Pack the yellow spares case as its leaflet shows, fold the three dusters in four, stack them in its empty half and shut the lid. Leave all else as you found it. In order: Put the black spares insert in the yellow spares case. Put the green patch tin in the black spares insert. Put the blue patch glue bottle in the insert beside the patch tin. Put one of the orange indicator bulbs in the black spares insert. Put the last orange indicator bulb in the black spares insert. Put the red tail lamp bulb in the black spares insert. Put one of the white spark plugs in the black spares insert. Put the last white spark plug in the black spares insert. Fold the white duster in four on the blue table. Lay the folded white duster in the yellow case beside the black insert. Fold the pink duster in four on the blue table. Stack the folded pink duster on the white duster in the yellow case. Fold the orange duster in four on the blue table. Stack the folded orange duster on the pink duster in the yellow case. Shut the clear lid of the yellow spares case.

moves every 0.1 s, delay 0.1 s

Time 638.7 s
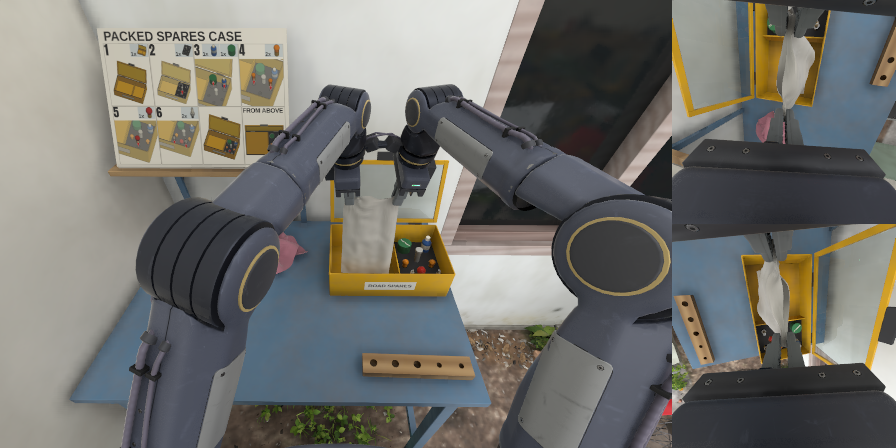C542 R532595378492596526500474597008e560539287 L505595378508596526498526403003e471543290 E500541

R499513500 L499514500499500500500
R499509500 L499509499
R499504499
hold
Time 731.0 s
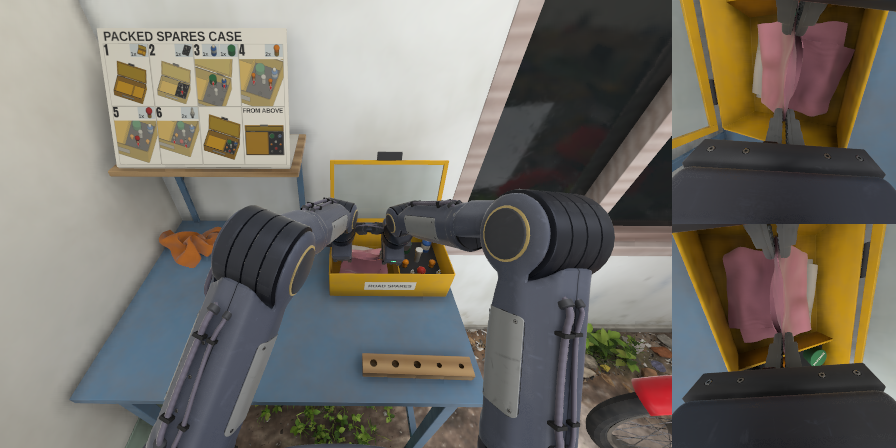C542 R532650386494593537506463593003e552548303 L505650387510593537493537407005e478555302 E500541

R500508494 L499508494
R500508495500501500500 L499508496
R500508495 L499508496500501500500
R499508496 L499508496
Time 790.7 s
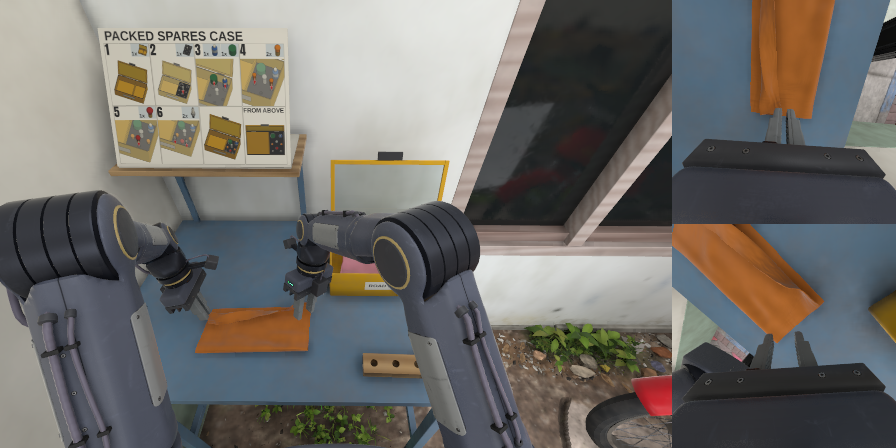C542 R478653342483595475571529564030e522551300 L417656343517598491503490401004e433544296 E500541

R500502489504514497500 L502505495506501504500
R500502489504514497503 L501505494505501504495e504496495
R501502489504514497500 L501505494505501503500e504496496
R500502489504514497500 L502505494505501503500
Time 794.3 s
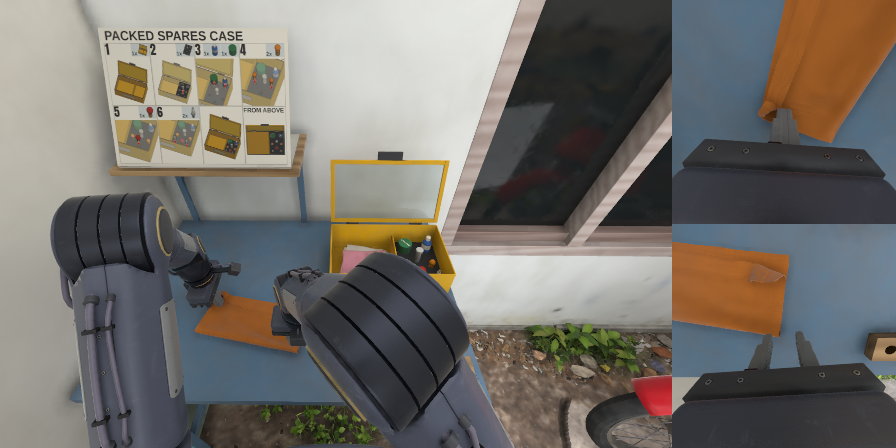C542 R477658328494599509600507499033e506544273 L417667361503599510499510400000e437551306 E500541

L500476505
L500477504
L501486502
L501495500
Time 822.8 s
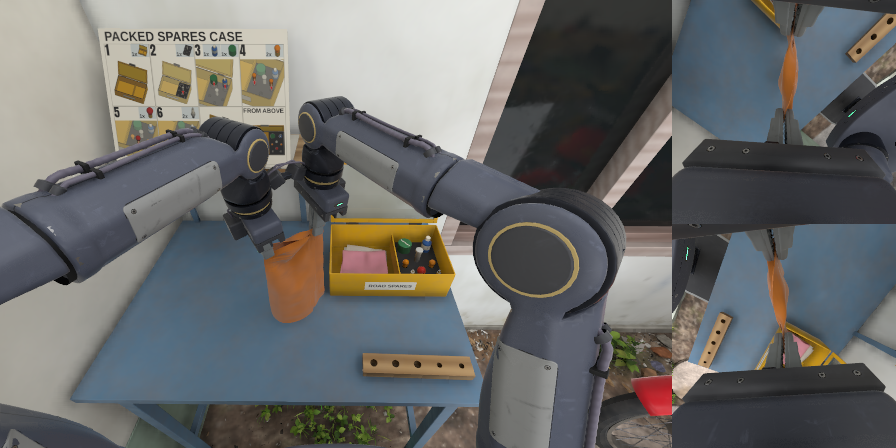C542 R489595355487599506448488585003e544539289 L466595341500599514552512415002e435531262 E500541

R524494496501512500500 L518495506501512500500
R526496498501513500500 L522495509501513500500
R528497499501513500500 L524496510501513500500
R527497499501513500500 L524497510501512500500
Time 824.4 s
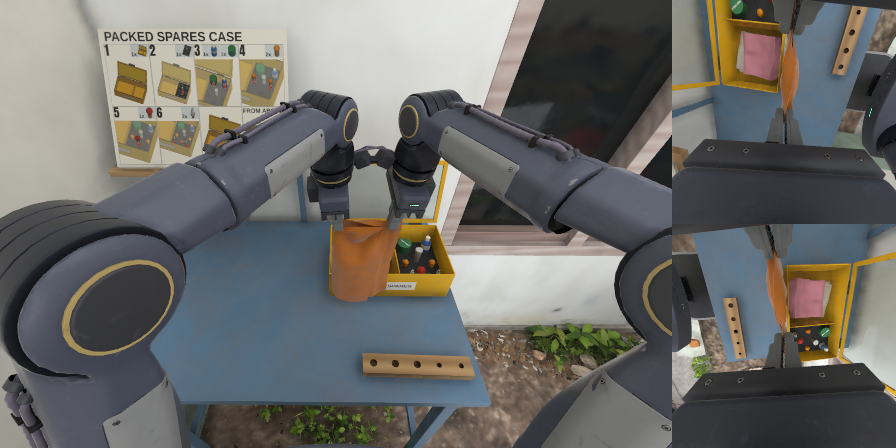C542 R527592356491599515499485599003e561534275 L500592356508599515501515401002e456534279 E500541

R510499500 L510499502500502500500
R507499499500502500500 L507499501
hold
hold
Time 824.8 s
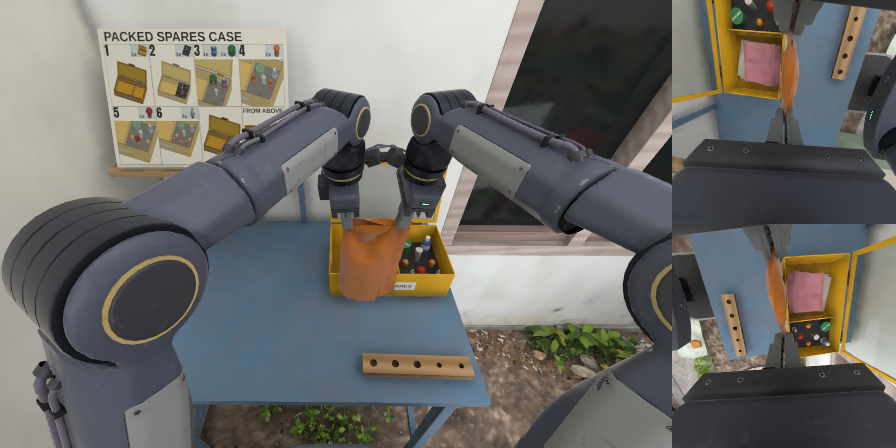C542 R530592357492599515501485599003e562534274 L504592356508599515499515401002e459535280 E500541

hold
hold
hold
hold
R499499499 L498499499
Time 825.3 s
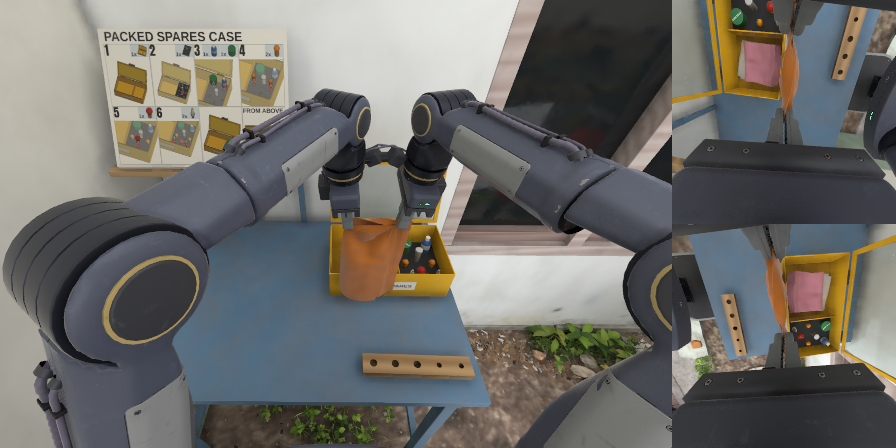C542 R530592357492599515501485599003e562534274 L504592356508599515499515401002e459535280 E500541

hold
hold
hold
hold
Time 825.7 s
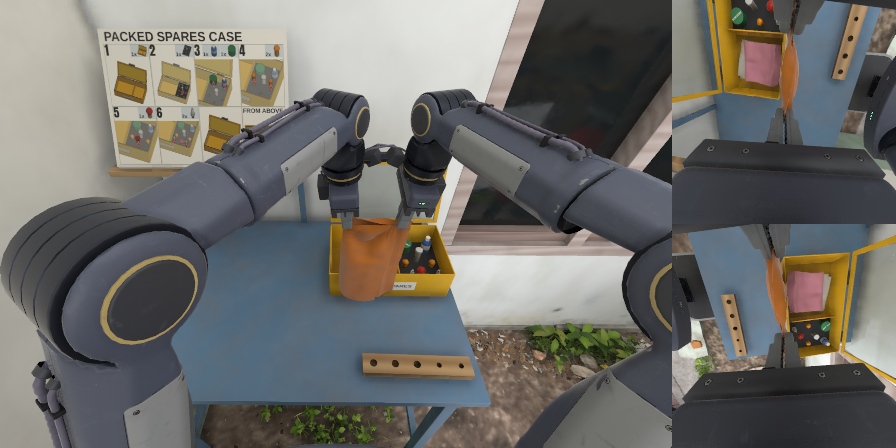C542 R530591357492599515501485599003e562534274 L503592356508599515499515401002e459535280 E500541

hold
hold
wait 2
R500497500501500500500 L500497500501501500500
R500493501 L501493502
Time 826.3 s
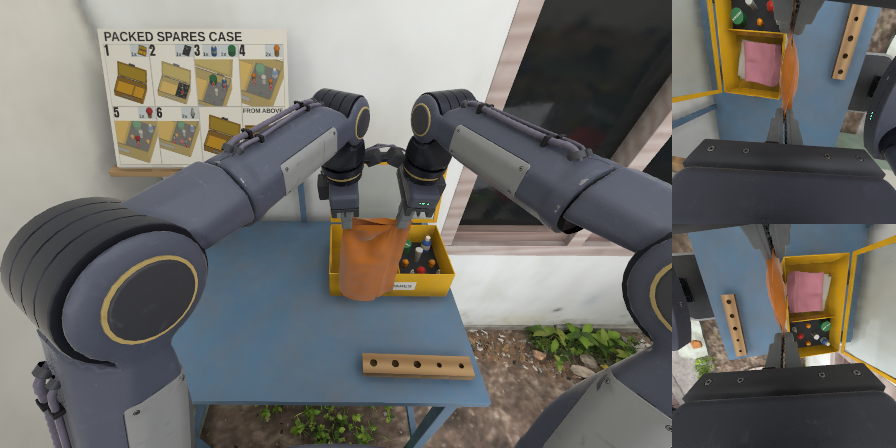C542 R530591357492599515501485599003e562534274 L503591357508598515499515401002e459535280 E500541

R501489503502500499500 L502490503502500500500
R502488504503500499500 L502488504503500500500
R502486505503500500500 L502486504503500500500
R502486505503500500500 L502486504502500500500
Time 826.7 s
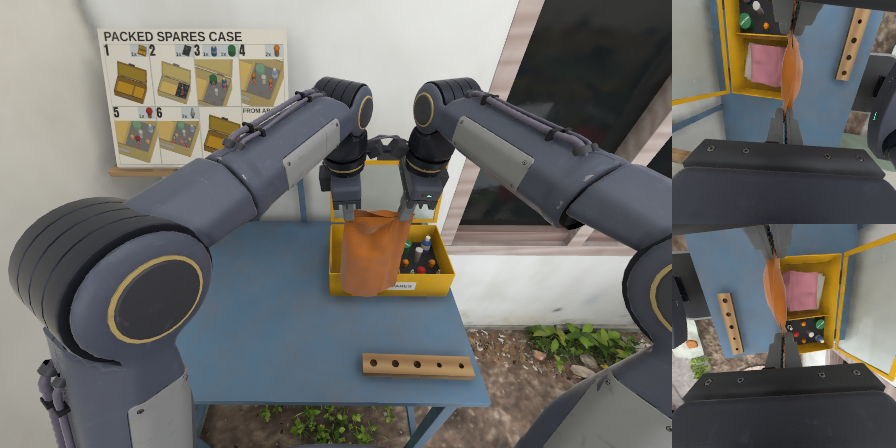C542 R531586359492598518501482598003e562534274 L504586359508598519499519402002e460536281 E500541

R502486505503500500500 L502486505503500500500
R502487505503500500500 L502487505503500500500
R501490507 L501490507503500500500
R500494510502500500500 L500494510
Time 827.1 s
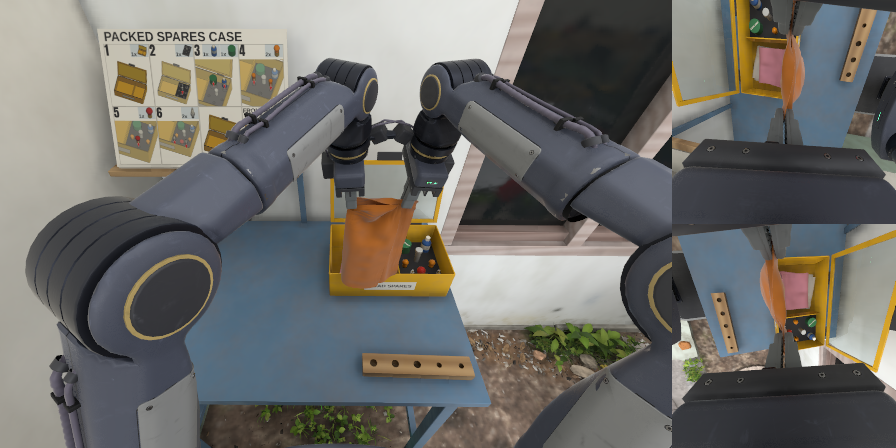C542 R532581362492597522501478598003e561534275 L505581362508597523499523403002e461537282 E500541

R499496511503500500500 L499496511502500500500
R500496511503500500500 L499496511503500500500
R500495510502500500500 L499495510
R500496511502500500500 L500496511502500500500
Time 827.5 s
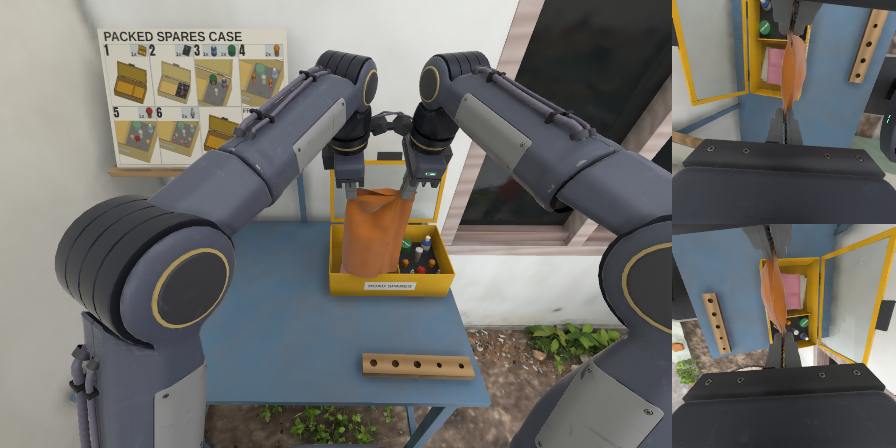C542 R532579367492596525501475597003e560535278 L505579367508596525499526403002e463538285 E500541

R499499510 L500498510
R499500508 L499500508
R499501507 L499501507
R500501507 L500502507
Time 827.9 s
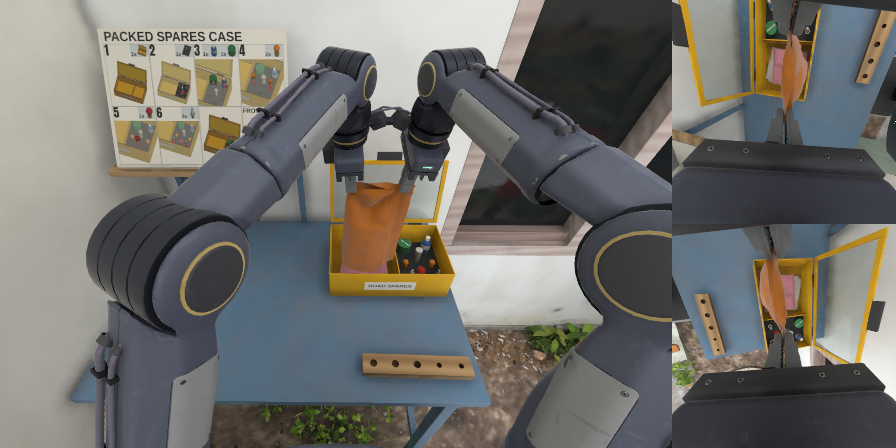C542 R532580371492596526501474597003e559536282 L505579371508596526499527404002e464540288 E500541

R500501507 L500502507
R500503506 L500502506
R499507503 L499506503
R499510500499501500500 L499510500499500500500
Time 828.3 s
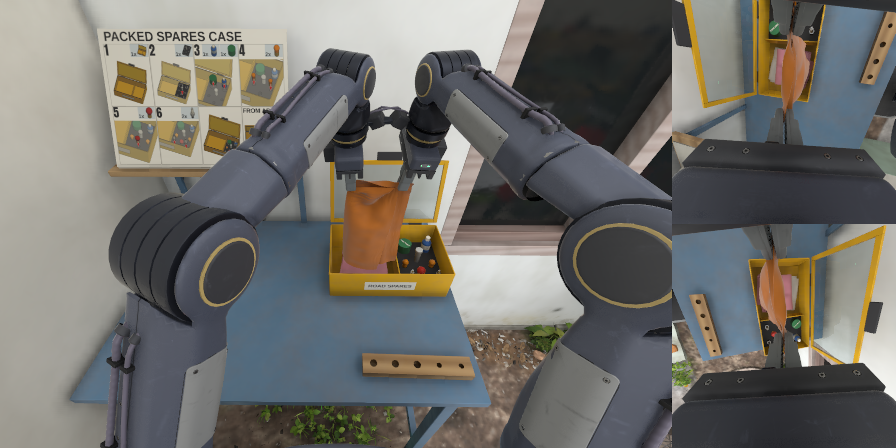C542 R532581374492596526501474597003e558537284 L506581374508596526499527404002e465542291 E500541

R499512499498500500500 L499512499498500500500e504502502
R500512499498500500500 L500513499497500500500
R500512499498500500500 L500513499498500500500
R500512498498500500500 L499512499498500500500
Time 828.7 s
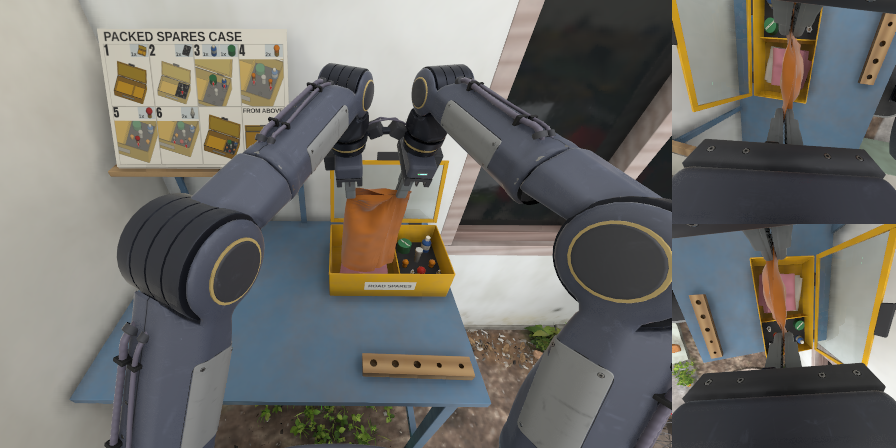C542 R532587374492597523501477597003e558538285 L506587374508597523499523403002e466543291 E500541

R499511498498500500500 L499510498
R499509498 L499509497499500500500
R499508497499500500500e496500501 L499508496498500500500
R500508496498500500500 L499509497
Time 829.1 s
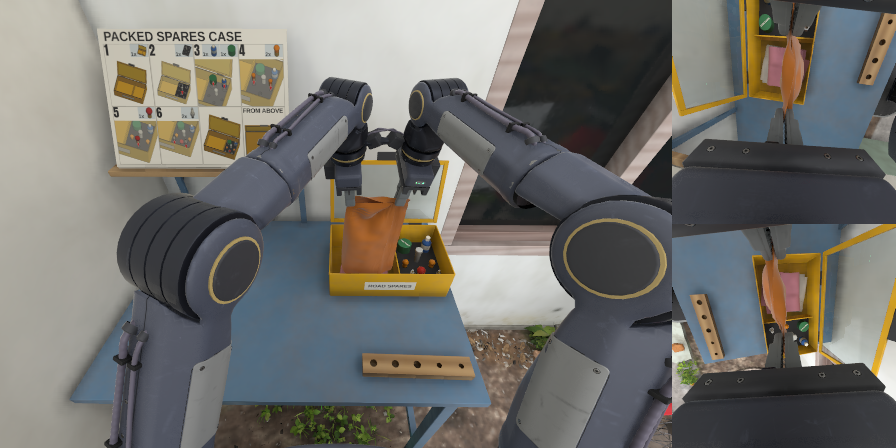C542 R532592374492598520501480598003e557538286 L506592374508598520499520402002e466543292 E500541

R499508497 L499509497499500500500
R500508497499500500500 L499508497499500500500
R500506497499500500500 L500505497499500500500
R499504497 L500504498
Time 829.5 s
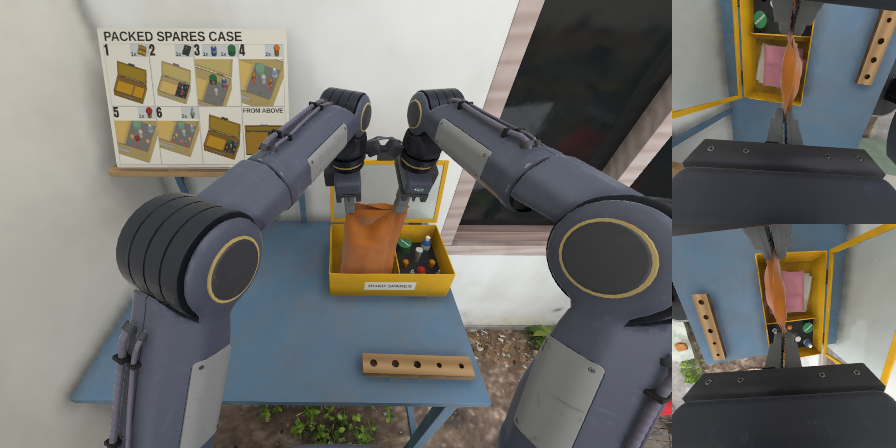C542 R532595373492598518501482598003e557538286 L506595373508598519499519402002e466543292 E500541

hold
hold
hold
R500499499
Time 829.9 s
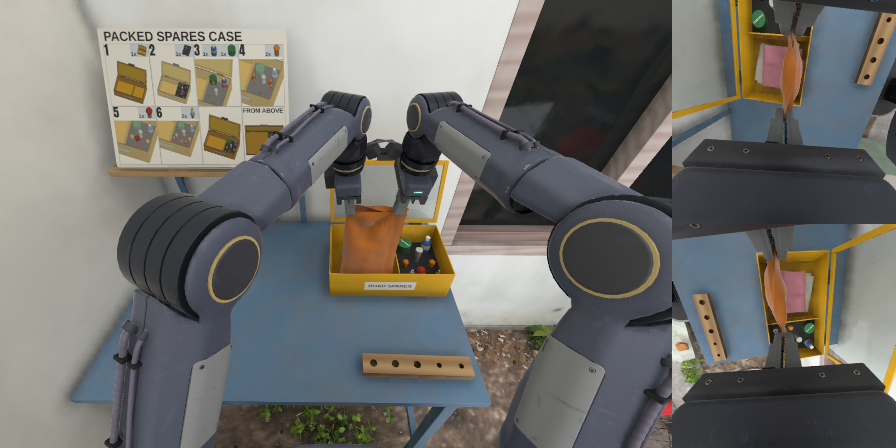C542 R532596373492598518501482598003e557538286 L506596373508598518499518402002e466543292 E500541

hold
hold
hold
hold
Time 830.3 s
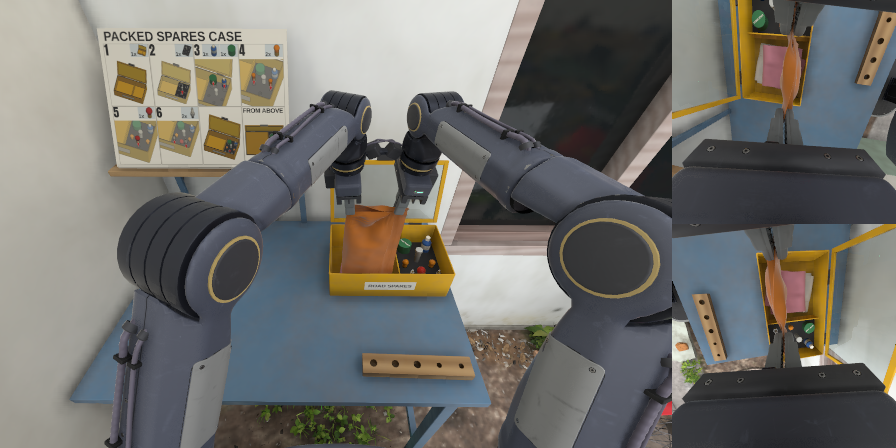C542 R532596373492598518501482598003e557538286 L506596373508598518499519402002e466543292 E500541

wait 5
R499500500 L499500499
R499501501 L499501499
R500502501500499500500 L499502500500499500500
R500503501501498500500 L499503500501498500500
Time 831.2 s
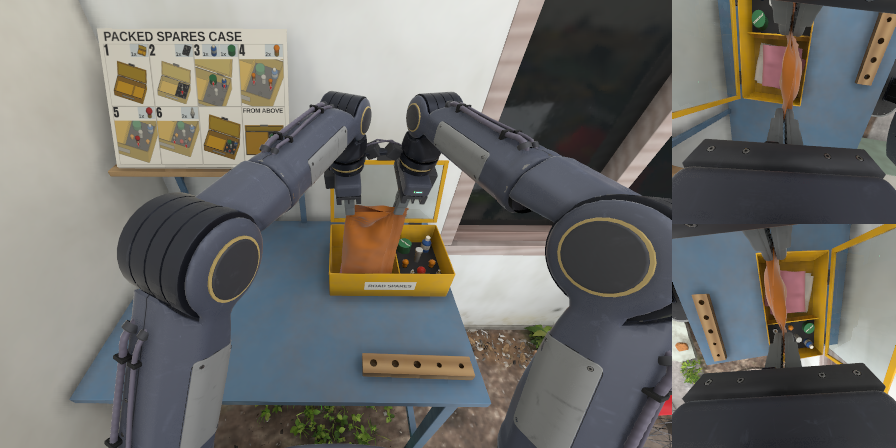C542 R532597373492598518500482598003e557538287 L506597373508598518499519402002e466543292 E500541

R499504502501498500500 L500504500501498500500
R499503502501498500500 L500503500501498500500
R500503502501498500500 L499504500501498500500
R500504502 L499504500501498500500
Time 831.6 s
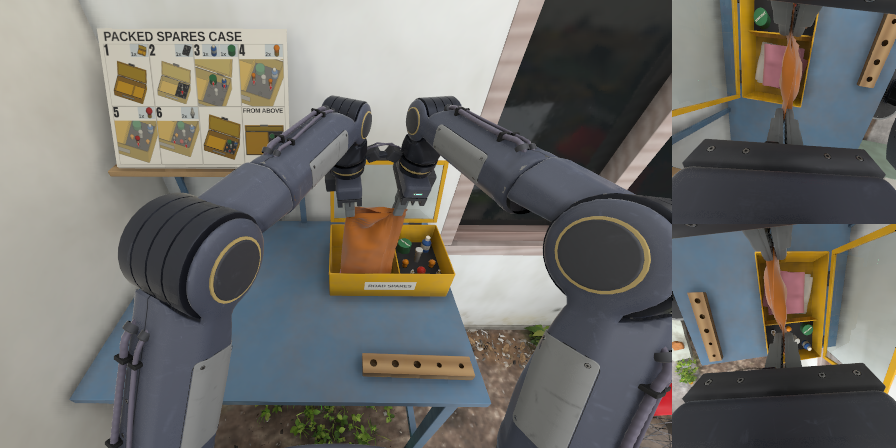C542 R532598375491598519497481598003e558539287 L506598374507598520502520402002e466543292 E500541

R499504504501499500500 L499504503501499500500
R499504507502500500500 L499505507501500500500
R500505507502501500500 L500505508502501500500
R500505506502501500500 L500505507
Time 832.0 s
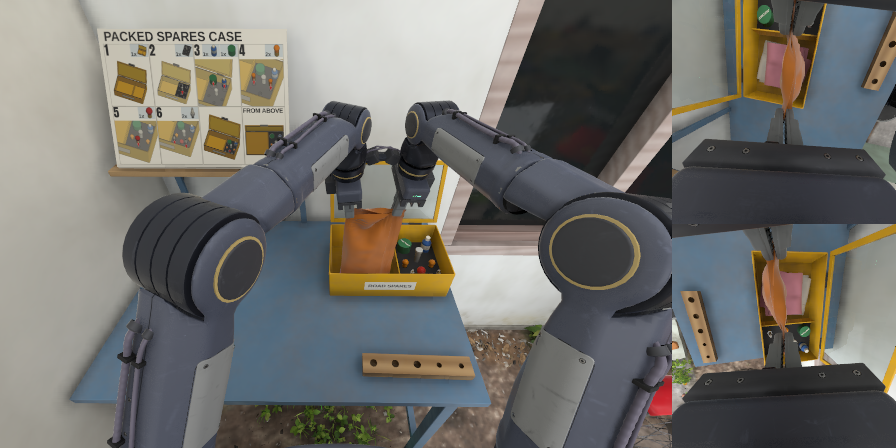C542 R532601377491597521496479598003e557540289 L505601376507597521503521402002e467544293 E500541

R500504506502501500500 L500505506502501500500
R500505507502501500500 L500504507
R499505507 L499504507502500500500
R499505507502500500500 L499505508502501500500
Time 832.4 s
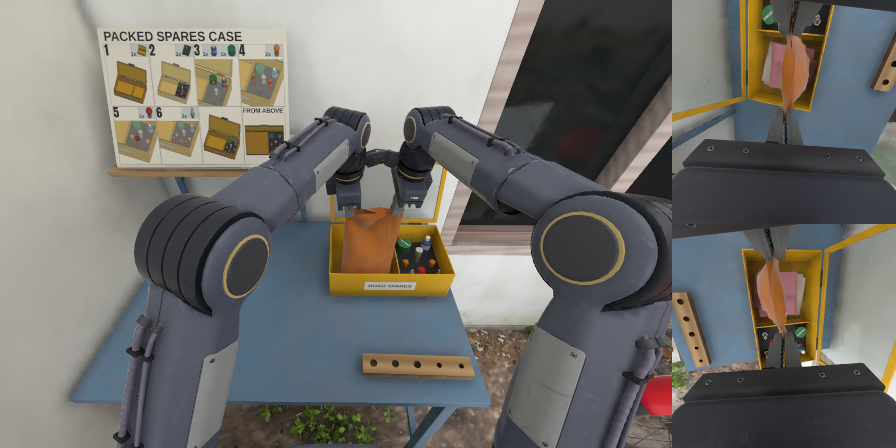C542 R532603381491597523498477597003e556541291 L506603380507597524502524403002e468545295 E500541

R499506508502501500500 L499507509502501500500
R500508510502501500500 L500508510
R500508510502501500500 L499508511502500500500
R499508510502501500500 L499508511502501500500
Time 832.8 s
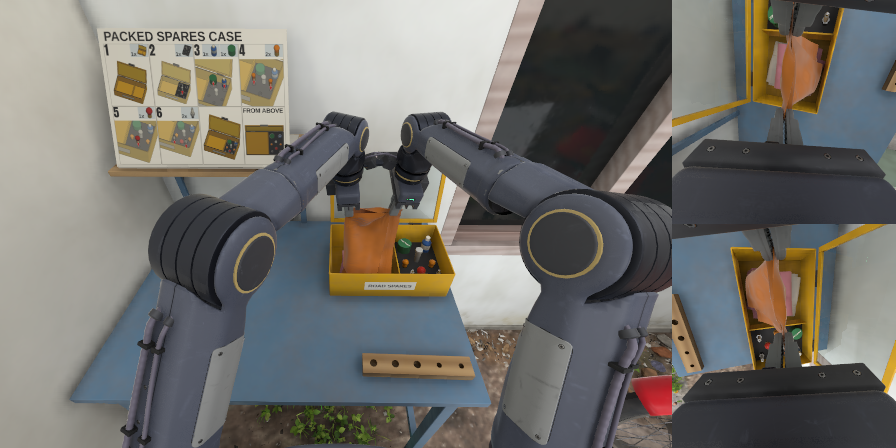C542 R532607385491596525499474597003e556542294 L506607384507596526501526403002e469548298 E500541

R499508510502500500500 L499508510502501500500
R500509510502500500500 L500509511
R500508510502501500500 L500509511502500500500
R499508511502501500500 L499509511502501500500
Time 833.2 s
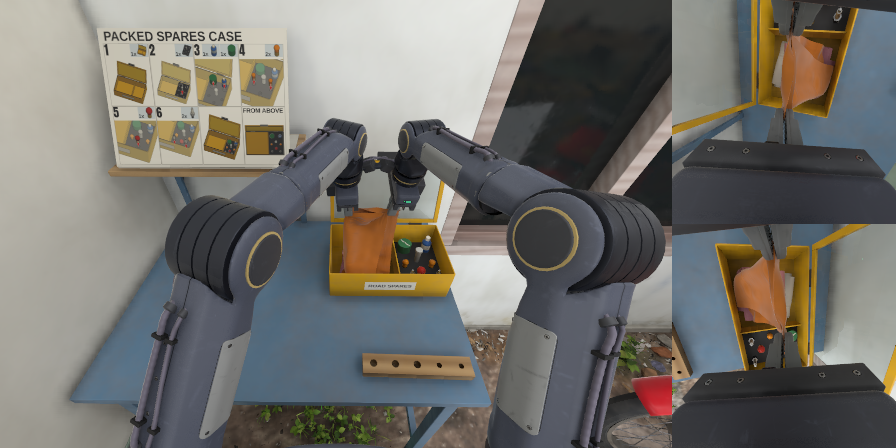C542 R532611390491596528499472596003e555545298 L506611390507596528501528404002e470551302 E500541

R499508511502501500500 L499508510502501500500
R500508510502501500500 L500508511502501500500
R500509510502500500500 L500508511502501500500
R500508510502500500500 L499508510502500500500
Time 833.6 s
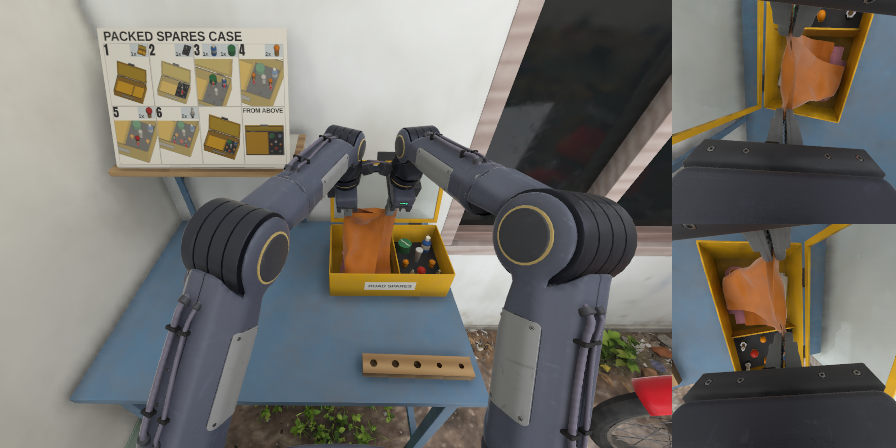C542 R533615395492595530501470595003e554547301 L506615395508595530499531405002e470554305 E500541

R499506507502501500500 L499506508502500499500
R499503504 L499503505
L500501501
L500500499
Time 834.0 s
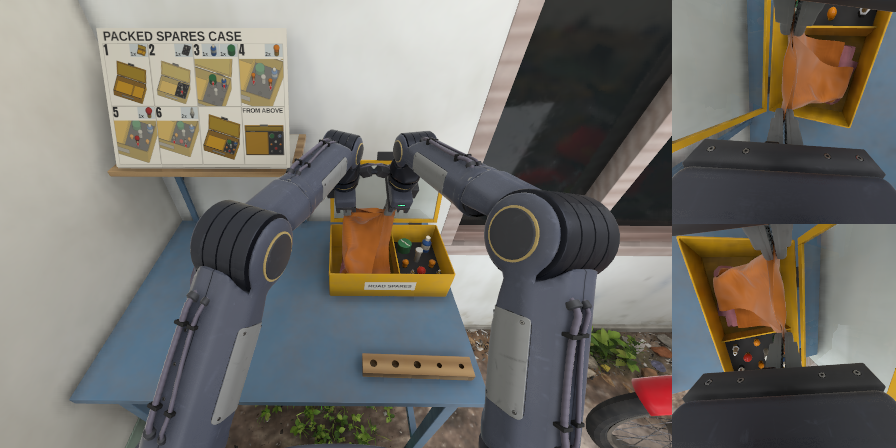C542 R532618398492594532501468595003e553549303 L506617398509594532499532405002e471556307 E500541

hold
hold
hold
hold
